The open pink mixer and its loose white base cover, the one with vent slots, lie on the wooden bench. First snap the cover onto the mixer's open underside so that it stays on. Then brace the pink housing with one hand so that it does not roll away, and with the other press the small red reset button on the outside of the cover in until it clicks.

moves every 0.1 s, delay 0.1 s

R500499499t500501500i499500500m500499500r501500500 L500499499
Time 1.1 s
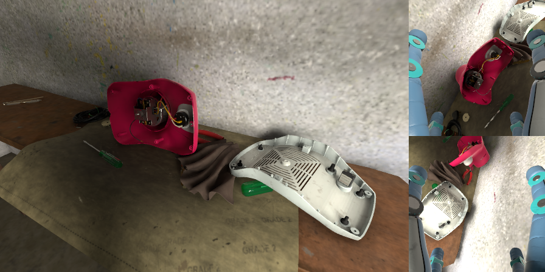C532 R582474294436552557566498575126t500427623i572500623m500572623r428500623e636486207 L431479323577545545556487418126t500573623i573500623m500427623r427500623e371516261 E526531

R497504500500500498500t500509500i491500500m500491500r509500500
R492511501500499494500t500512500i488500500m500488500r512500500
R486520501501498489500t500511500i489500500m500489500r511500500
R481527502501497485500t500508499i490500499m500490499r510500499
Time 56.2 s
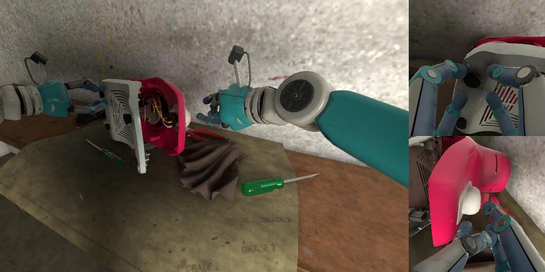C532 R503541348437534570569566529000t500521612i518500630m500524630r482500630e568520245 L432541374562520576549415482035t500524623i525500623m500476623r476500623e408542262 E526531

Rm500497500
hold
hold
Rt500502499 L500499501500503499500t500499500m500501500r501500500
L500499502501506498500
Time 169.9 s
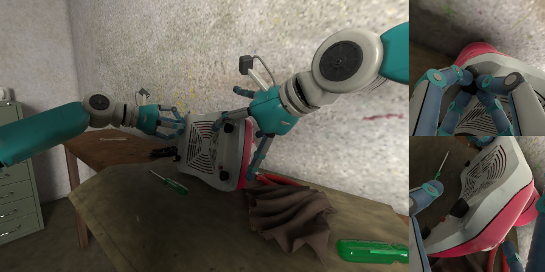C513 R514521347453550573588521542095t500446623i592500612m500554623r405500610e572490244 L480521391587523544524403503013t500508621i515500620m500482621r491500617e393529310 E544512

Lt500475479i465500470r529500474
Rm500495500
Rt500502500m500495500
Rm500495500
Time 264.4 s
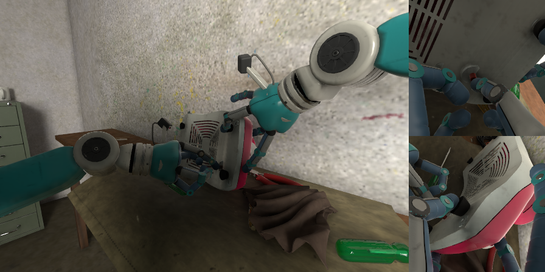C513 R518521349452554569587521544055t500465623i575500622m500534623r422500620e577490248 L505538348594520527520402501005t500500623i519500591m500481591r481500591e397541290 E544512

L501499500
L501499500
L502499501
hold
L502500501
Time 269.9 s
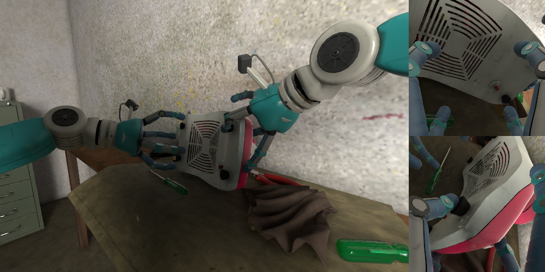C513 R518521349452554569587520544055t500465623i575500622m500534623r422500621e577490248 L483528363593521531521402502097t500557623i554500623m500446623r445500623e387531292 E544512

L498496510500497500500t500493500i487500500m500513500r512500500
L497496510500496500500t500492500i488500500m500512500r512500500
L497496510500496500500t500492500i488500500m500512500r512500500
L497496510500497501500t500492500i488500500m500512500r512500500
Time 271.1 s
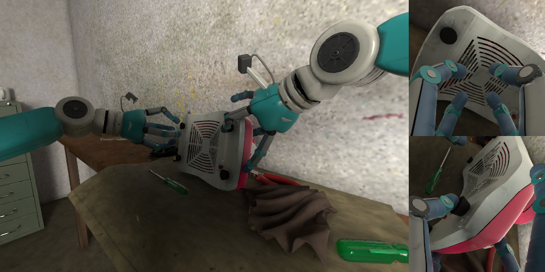C513 R518521349452554569587520544055t500465623i575500622m500534623r422500621e577490248 L479524377587521544521402505035t500525623i523500623m500477623r477500623e387527298 E544512

L497496510500496500500t500483493i481500490m500519490r519500490
L497496510500497500500t500499500i500500501m500500501r501500500
L498496510501497500500t500504503i509500504m500491504r491500504
L499497511
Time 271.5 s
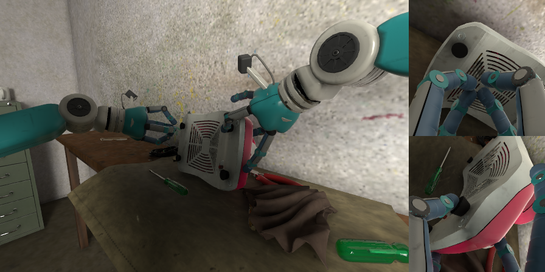C513 R518521349452554569587520544055t500465623i575500622m500534623r422500621e577490248 L478522382584522549521403506014t500516620i511500618m500489618r490500618e387526301 E544512

L500499511500499500500t500504502
L500499511i504500501
L500499511
L501499510
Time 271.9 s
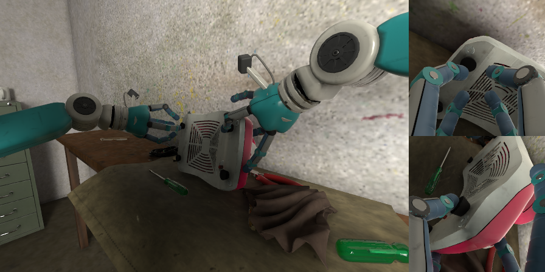C513 R518521349452554569587521544055t500465623i575500622m500534623r422500621e577490248 L478522387584522550521402507032t500523623i522500623m500478623r478500623e389526303 E544512

L501499508
L500499506
L500499504
L500499502
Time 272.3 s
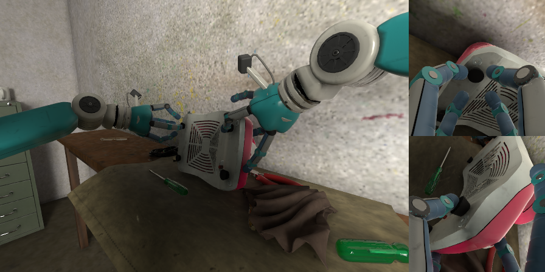C513 R518521349452554569587520544055t500465623i575500622m500534623r422500621e577490248 L478522391584521550521402506032t500523623i523500623m500477623r477500623e391526306 E544512

hold
hold
L502499501
L504499503t500499500
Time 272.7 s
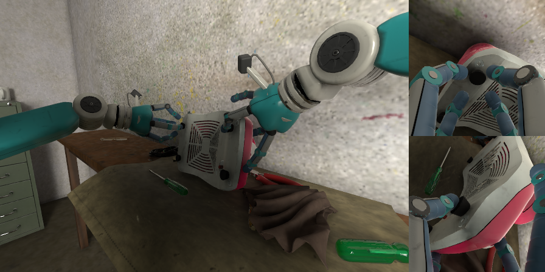C513 R518521349452554569587520544055t500465623i575500622m500534623r422500621e577490248 L479522391584522550521402506032t500523623i523500623m500477623r477500623e392526306 E544512

L505499503
L505500503i499500500m500501500r501500500
L504500502t500496499i493500498m500507498r507500498
L504499502t500498500i498500500m500502500r502500500
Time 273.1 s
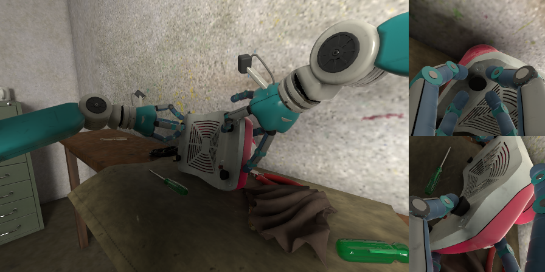C513 R518521349452554569587521544055t500465623i575500622m500534623r422500621e577490248 L481522393584522550521402507030t500522623i522500623m500479623r478500623e393526308 E544512

Lt500495498i493500497m500507497r507500497
L501499501t500500501i501500501m500498501r499500501
Lm500498501
Lt500497501i498500501m500502501
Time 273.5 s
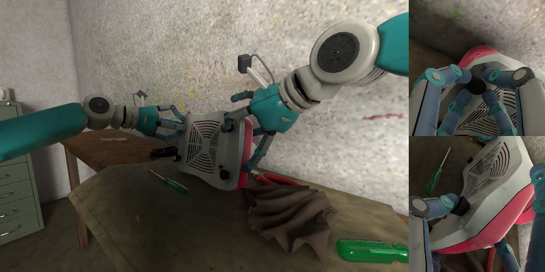C513 R518521349452554569587520544055t500465623i575500622m500534623r422500621e577490248 L481522394584521550521402506025t500519623i519500623m500481623r481500623e394526309 E544512

Lt500496500
Lt500495500i495500500
Lt500495500i496500500m500505500
Lt500495500i496500500
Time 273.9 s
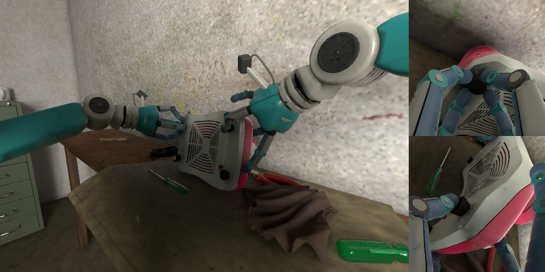C513 R518521349452554569587520544055t500465623i575500622m500534623r422500621e577490248 L481522394584521551521402506018t500515623i515500623m500483623r480500623e394526309 E544512

Lt500500499i495500500m500499500
L501499500t500500499i495500500m500499499
Lt500493496i492500496m500510495r509500496
Lt500486494i485500491m500519491r517500492
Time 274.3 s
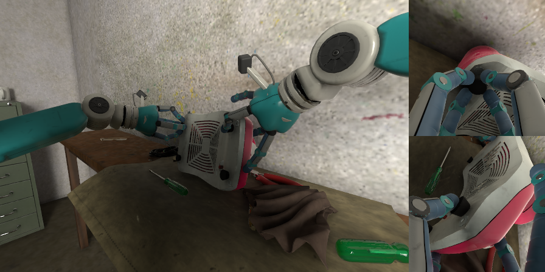C512 R518521349452554569587520544055t500465623i575500622m500534623r422500621e577490248 L481522394583521551521402506018t500515623i513500624m500483623r481500623e394526309 E544512

Lt500482491i479500486m500524487r523500488
Lr521500489
Lr520500489
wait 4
Rt500510497m500486496r502500501
Rt500500499m500499500r500500501
Rt500499500m500501500r501500500
Rt500498500m500503500r501500500
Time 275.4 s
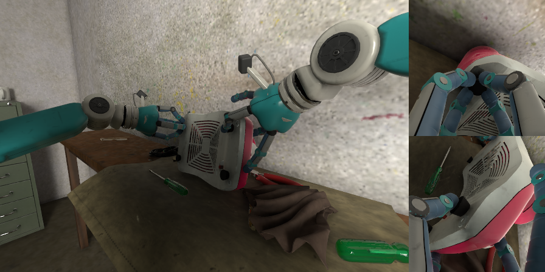C513 R518521349452554569587521544058t500463623i575500622m500535623r421500621e577490248 L481522394584521551521402506014t500513623i511500622m500485623r483500622e394526309 E544512

Rt500497500m500504500
Rt500493500i506500497m500509500r496500498
Rt500484500i512500494m500516500r494500497
Rt500487500i512500493m500515500r486500491
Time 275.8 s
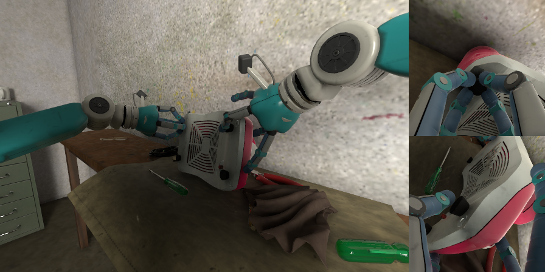C513 R515521347454554570588521542074t500456623i580500620m500543623r418500619e571489245 L479522393585521549521402506014t500513623i511500622m500485623r483500622e390526310 E544512

Ri511500493
Ri506500495r490500492
Ri506500495r494500495
hold
